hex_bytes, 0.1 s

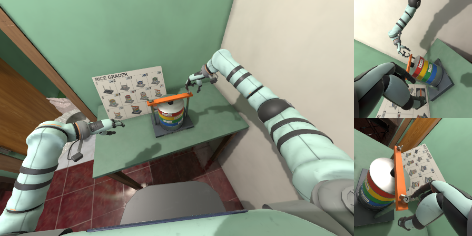R 89 419 521, -1 100 -1, -93 -1 38, 31, tips 13 9 104, 14 70 106, 6 36 62. L -252 436 275, 16 90 40, -80 36 -48, 22, tips 13 -15 104, 13 -64 105, 6 -37 63. Base. Head -5 49. Camera 671, 0 79 61, 100 -1 0

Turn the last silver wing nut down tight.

8047808017F87F57D29A48008008007F1802808800800800800800800800800800B83800800800800800800800800800800800800800800
